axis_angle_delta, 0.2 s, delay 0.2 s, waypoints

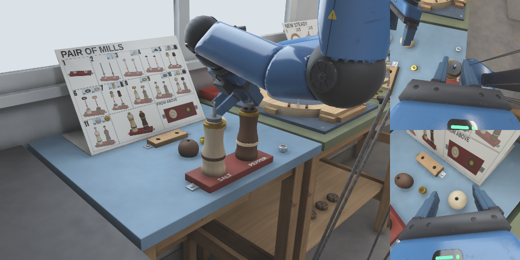R 610 -99 60, 46 54 -71, 76 -65 0, 80. L 393 17 166, -1 -71 -71, -100 2 0, 33. Base. Camera -141 687 422, 68 -63 -38, -67 -74 0

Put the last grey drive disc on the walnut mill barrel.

right position: 0.0 -0.1 0.0; rotation: -0.41 -0.86 0.29 0.4
left position: 0.0 0.0 -1.0; rotation: 0.08 0.28 0.96 0.9; gripper: 0.1
base: 0.0 0.0 0.0
